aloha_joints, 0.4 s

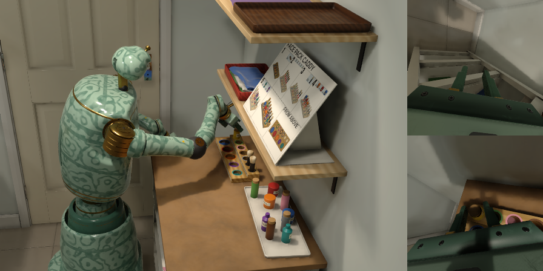R joints 87 -9 -65 68 59 -89 -111, 666 145 876, 60 30 -74, 42 -91 -2, 36. L joints -11 54 -14 127 28 -64 -24, 410 333 622, 56 0 -83, 83 0 56, 35. Torso joints 174. Base. Camera 154 -1751 1896, 16 86 -48, 99 -16 4
[-0.185, 0.943, -0.247, 2.222, 0.490, -1.109, -0.426, 0.32, 1.524, -0.153, -1.132, 1.194, 1.037, -1.560, -1.929, 0.33, 0.174, 0.000, 0.000, 0.000]

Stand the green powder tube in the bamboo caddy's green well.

[-0.185, 0.943, -0.248, 2.221, 0.489, -1.110, -0.426, 0.32, 1.527, -0.090, -1.103, 1.363, 1.113, -1.709, -1.834, 0.33, 0.174, 0.000, 0.000, 0.000]
